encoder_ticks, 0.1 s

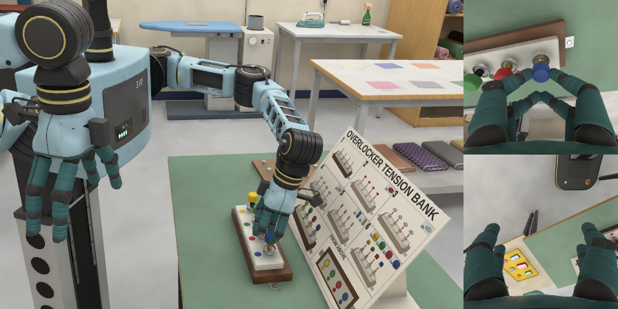R joints 47 129 -19 124 -49 101 106, 260 -398 348, 0 0 -100, 0 100 0, 112, tips 19 -66 131, 19 66 131, -19 66 131, -19 -66 131. L joints 88 4 -96 66 -75 87 -14, 458 -45 101, -25 -6 -97, 26 -97 0, 18, tips 19 17 130, 19 -17 131, -19 -5 127, -19 6 127. Torso joints 731. Base. Camera 578 -807 660, -23 87 -44, 96 28 5
2582,3512,1836,3455,1492,3202,3251,112,19,-66,131,19,66,131,-19,66,131,-19,-66,131,3054,2088,954,2797,1200,3039,1891,18,19,17,130,19,-17,131,-19,-5,127,-19,6,127,731,0,0,2048

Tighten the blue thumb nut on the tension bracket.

2583,3513,1836,3456,1493,3202,3251,112,19,-66,131,19,66,131,-19,66,131,-19,-66,131,3063,2022,938,2735,1155,3130,1433,4,19,6,126,19,2,123,-19,2,123,-19,-2,123,731,0,0,2048
